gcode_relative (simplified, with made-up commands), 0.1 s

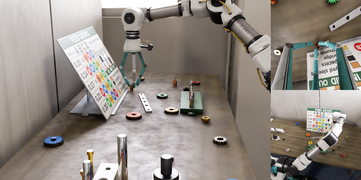R 658 -494 924, 0 0 -100, 73 68 0, 24, tips 0 -20 199, 15 9 201, -15 9 200. Base. Camera 429 957 1324, 14 -95 -28, -99 -15 -1

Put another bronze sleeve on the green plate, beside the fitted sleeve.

G91 G1 X0.0 Y0.0 Z0.0 A0.0 B0.0 C0.0 S18.2
M100 (index) -1.7 -1.4 -0.9
M100 (middle) 1.7 -0.4 -0.9
